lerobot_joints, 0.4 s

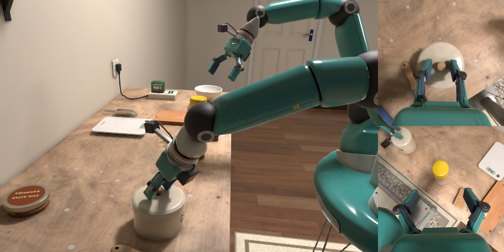R joints -9 12 93 3 47 141, 554 -145 1155, 47 41 -78, 65 -76 0, 96. L joints 9 38 75 6 41 129, 668 261 981, 44 -30 -84, -56 -83 0, 42. Torso joints 527. Camera 528 835 1377, 12 -92 -38, -99 -13 2
{"right_j1.pos": -8.7, "right_j2.pos": 11.8, "right_j3.pos": 92.7, "right_j4.pos": 3.1, "right_j5.pos": 46.6, "right_j6.pos": 141.4, "right_grip.pos": 100, "left_j1.pos": 9.2, "left_j2.pos": 38.0, "left_j3.pos": 74.8, "left_j4.pos": 5.6, "left_j5.pos": 41.3, "left_j6.pos": 128.7, "left_grip.pos": 44, "t1.pos": 527.5}

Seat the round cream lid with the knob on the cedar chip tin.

{"right_j1.pos": -8.8, "right_j2.pos": 11.7, "right_j3.pos": 92.7, "right_j4.pos": 3.1, "right_j5.pos": 46.6, "right_j6.pos": 141.5, "right_grip.pos": 100, "left_j1.pos": 9.0, "left_j2.pos": 31.8, "left_j3.pos": 74.7, "left_j4.pos": 4.9, "left_j5.pos": 47.5, "left_j6.pos": 129.8, "left_grip.pos": 87, "t1.pos": 527.5}
